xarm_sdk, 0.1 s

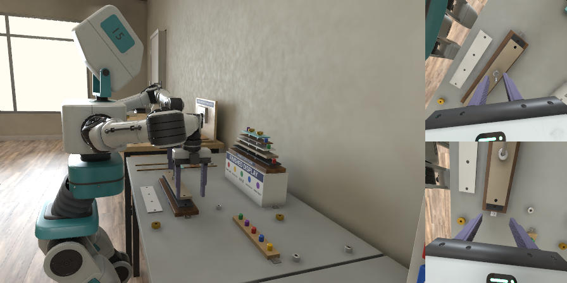R 339 -263 87, 0 0 -100, 100 -8 0, 79. L 352 -22 126, 1 0 -100, 77 64 0, 40. Base. Camera -3 -1174 477, 41 89 -20, 91 -41 4
right.set_servo_cartesian([339.4, -262.8, 86.9, -179.9, 0.0, 85.3])
right.set_gripper_position(524)
left.set_servo_cartesian([352.5, -22.0, 125.9, 179.8, 0.4, 129.5])
left.set_gripper_position(265)
base.move(0.0, 0.0, 0.0)

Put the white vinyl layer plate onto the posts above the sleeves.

right.set_servo_cartesian([336.6, -257.7, 98.9, -179.9, 0.0, 85.3])
left.set_servo_cartesian([359.8, -14.3, 162.9, 179.8, 0.4, 131.5])
base.move(0.1, 0.0, 0.0)
